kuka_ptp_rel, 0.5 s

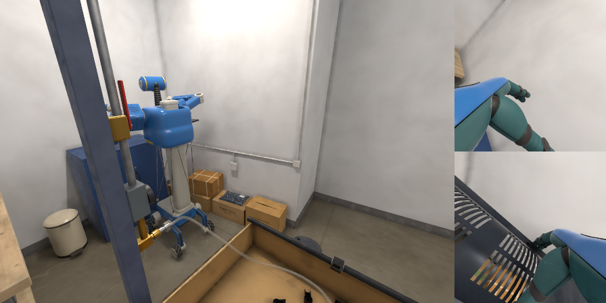R joints 72 106 -61 133 87 -105 124, 393 -397 207, -5 13 -99, 13 -98 -14, 96, tips 15 -23 117, 21 112 121, 4 114 121. L joints 36 32 -5 131 -13 -84 120, 617 254 396, 95 -30 -2, -30 -95 -8, 96, tips 15 12 123, 21 -106 124, 4 -106 125. Torso joints 635. Base. Camera -1473 873 552, 62 -71 -33, -76 -65 -3

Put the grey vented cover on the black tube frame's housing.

R: PTP_REL {A1 -0.14, A2 1.18, A3 0.08, A4 0.16, A5 0.34, A6 0.32, A7 -0.25}
L: PTP_REL {A1 0.02, A2 0.00, A3 -0.01, A4 0.13, A5 -0.02, A6 -0.11, A7 -0.03}
